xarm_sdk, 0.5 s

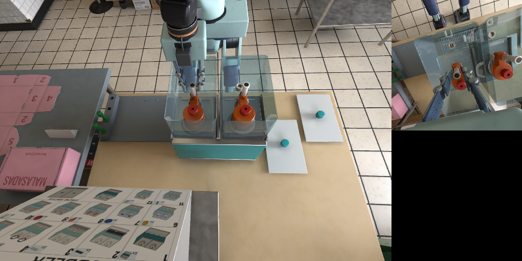R 474 -41 330, 0 1 -100, -1 100 1, 34. Base. Camera 829 21 780, -41 -9 -91, -5 100 -7
arm.set_servo_cartesian([474.0, -40.5, 329.6, 179.2, 0.0, -179.7])
arm.set_gripper_position(208)
base.move(0.0, 0.0, 0.0)

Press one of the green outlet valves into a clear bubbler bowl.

arm.set_servo_cartesian([474.9, -47.4, 359.3, 179.2, -0.1, -180.9])
arm.set_gripper_position(257)
base.move(0.1, 0.2, 0.0)
